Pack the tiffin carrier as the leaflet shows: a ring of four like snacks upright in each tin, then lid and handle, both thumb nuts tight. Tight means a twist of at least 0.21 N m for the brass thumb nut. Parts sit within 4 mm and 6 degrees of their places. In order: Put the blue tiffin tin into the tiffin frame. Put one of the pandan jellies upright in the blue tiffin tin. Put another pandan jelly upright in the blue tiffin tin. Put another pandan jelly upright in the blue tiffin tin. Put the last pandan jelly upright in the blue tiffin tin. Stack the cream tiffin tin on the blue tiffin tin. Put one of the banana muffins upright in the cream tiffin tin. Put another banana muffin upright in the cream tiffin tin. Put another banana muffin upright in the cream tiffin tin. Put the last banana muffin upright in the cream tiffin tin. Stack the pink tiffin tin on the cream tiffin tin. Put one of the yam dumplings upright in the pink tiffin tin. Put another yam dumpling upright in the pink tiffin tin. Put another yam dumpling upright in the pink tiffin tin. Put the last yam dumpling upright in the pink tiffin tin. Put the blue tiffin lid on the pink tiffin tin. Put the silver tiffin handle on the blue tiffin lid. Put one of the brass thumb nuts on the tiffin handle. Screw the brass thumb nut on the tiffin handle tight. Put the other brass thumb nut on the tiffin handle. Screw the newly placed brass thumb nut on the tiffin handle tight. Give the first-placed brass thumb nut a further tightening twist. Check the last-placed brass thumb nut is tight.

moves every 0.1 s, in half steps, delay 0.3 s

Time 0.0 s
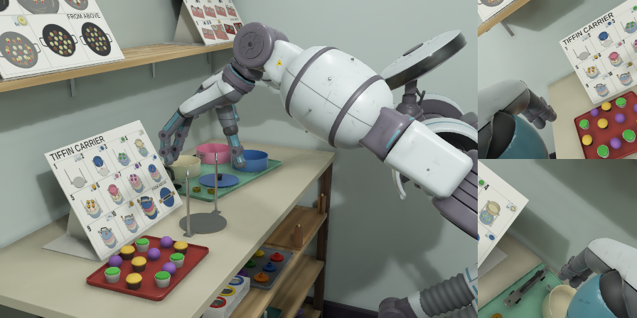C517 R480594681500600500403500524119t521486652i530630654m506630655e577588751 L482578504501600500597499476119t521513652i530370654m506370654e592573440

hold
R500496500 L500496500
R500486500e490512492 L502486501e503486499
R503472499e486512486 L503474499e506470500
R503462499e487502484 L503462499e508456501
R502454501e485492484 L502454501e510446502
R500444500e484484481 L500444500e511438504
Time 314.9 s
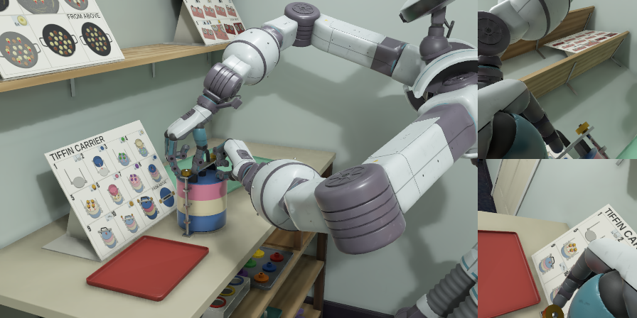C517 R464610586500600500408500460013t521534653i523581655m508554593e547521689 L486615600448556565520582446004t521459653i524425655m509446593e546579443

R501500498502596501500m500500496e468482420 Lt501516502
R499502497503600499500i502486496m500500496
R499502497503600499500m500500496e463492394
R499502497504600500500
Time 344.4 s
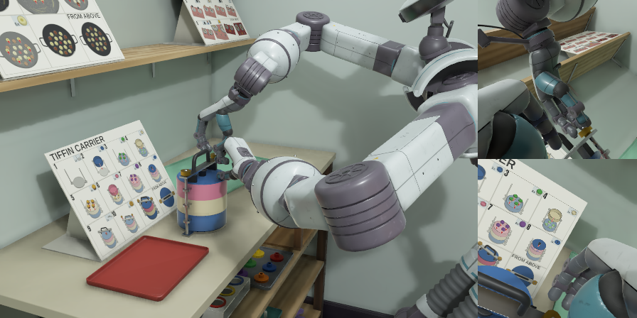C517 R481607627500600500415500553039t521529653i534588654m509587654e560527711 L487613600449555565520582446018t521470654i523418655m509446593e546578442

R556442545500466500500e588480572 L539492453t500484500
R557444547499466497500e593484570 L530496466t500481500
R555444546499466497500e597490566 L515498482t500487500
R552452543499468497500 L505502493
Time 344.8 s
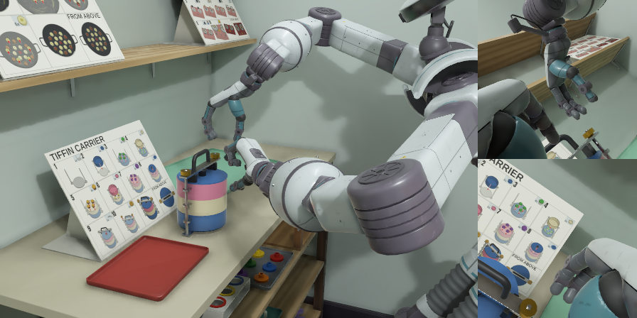C517 R490597633500600500407500536059t521518653i534597654m509598654e571524721 L495611588449556565520582446044t521492654i522410655m509446593e557574433

R540460535498474499500
R529476526499482497500
R515490512499490497500
R503498503
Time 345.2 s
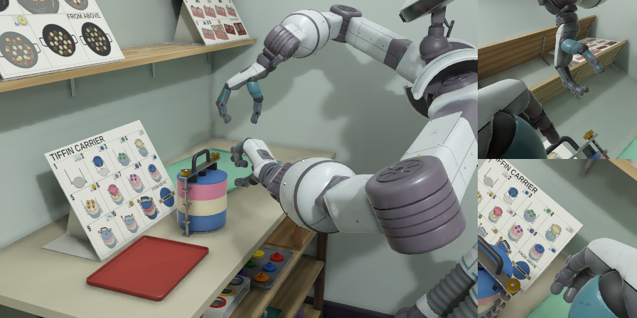C517 R502586642500600500401500513060t521518653i534598654m509598654e591522734 L499610585449556565520582446028t521476654i522410655m509446593e563572429

hold
hold
R500500500
hold
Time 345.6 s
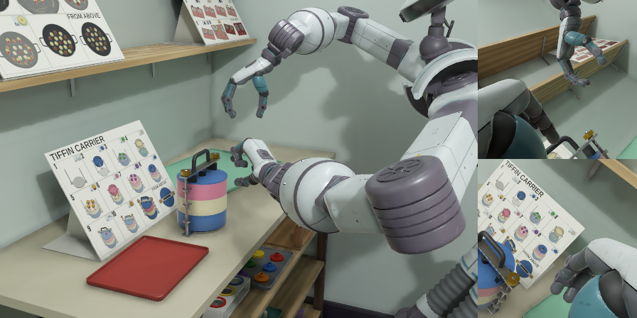C517 R505583645500600500400500506060t521518653i534598654m509598654e598523738 L499610585449556565520582446028t521475654i522410655m509446593e563572429

hold
hold
hold
hold
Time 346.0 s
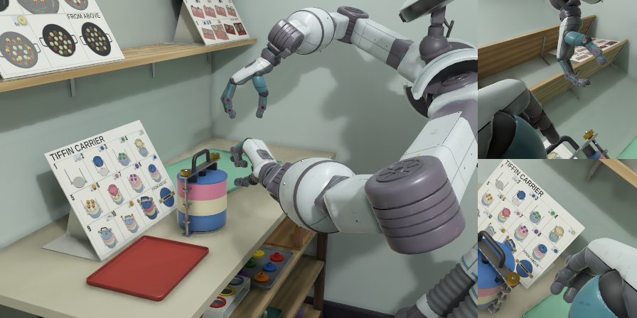C517 R504583645501600499400501506060t521518653i534598654m509598654e598523738 L498610585449556565520582446028t521475654i522410655m509446593e563572429

hold
R502500501
hold
hold
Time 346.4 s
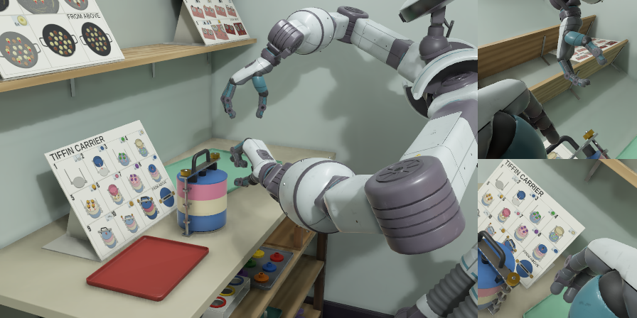C517 R504583644501600500400501506060t521518653i534598654m509598654e598523738 L498610585449556565520582446028t521475654i522410655m509446593e563572429

hold
hold
hold
hold
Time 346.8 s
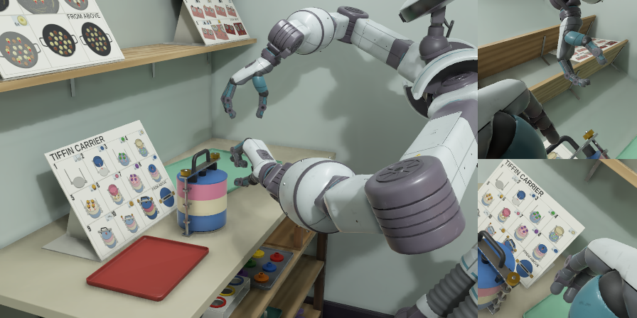C517 R505583645501600500400501506060t521518653i534598654m509598654e598523738 L498610585449556565520582446028t521475654i522410655m509446593e563572429

done
